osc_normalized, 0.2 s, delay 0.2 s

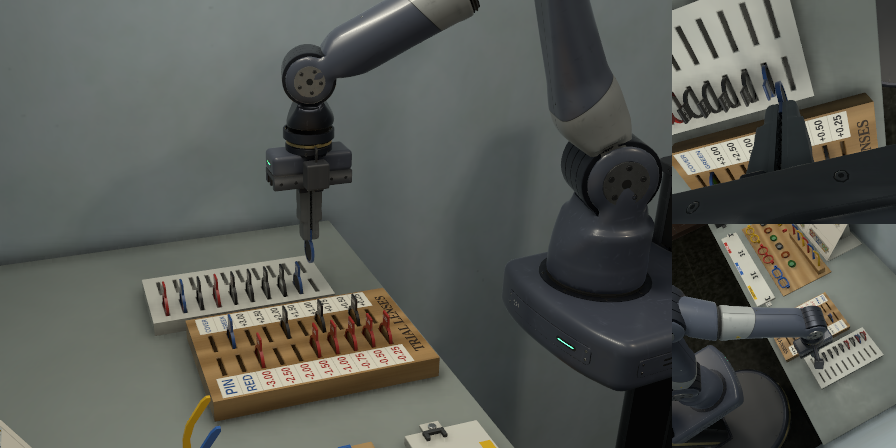R 466 -141 113, 1 0 -100, -100 10 -1, 2. Camera 872 857 609, -37 -83 -41, -91 41 0

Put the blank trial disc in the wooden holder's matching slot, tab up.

[0.246, 0.145, 0.005, 0.000, 0.000, 0.000, 1.00]
